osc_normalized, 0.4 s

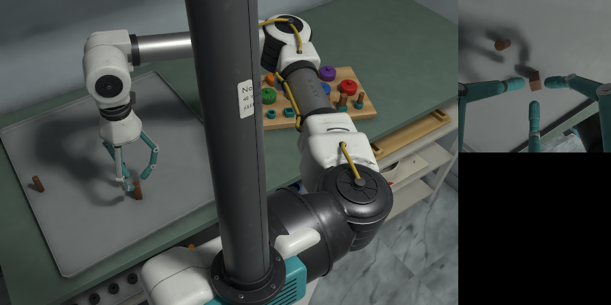R 478 20 76, 0 0 -100, -91 -42 0, 30, tips 0 -21 199, 19 11 199, -19 11 199. Base. Camera -164 134 836, 59 -33 -74, -49 -87 0

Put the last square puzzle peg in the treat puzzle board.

[0.003, 0.001, -0.126, 0.000, 0.000, 0.000, 0.65, 0.000, 0.006, 0.000, -0.006, -0.001, 0.000, 0.000, 0.000, 0.000, 0.000, 0.000, 0.000]
